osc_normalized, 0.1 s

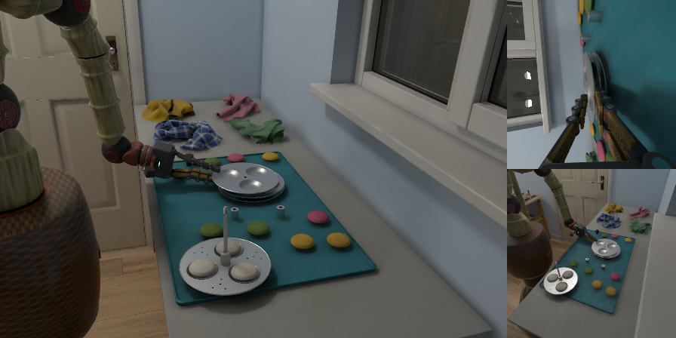R 550 92 53, 84 -48 -24, -20 12 -97, 16. Base. Camera 94 -964 617, 44 79 -43, 88 -48 3

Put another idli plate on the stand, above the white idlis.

[0.000, 0.000, 0.024, -0.024, -0.033, -0.001, 0.99, 0.000, 0.000, 0.000]
